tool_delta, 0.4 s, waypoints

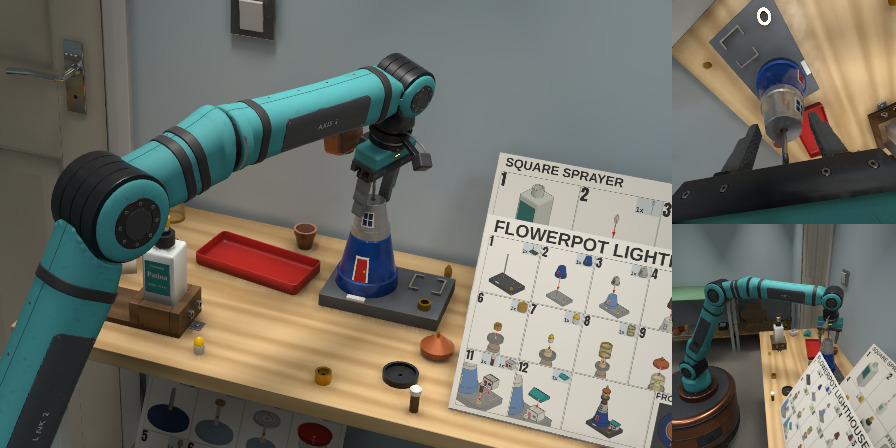R 109 884 1666, -14 98 11, -62 0 -78, 63. Camera 1069, 3 49 87, 100 -5 0

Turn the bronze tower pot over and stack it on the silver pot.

R492499450503500506495
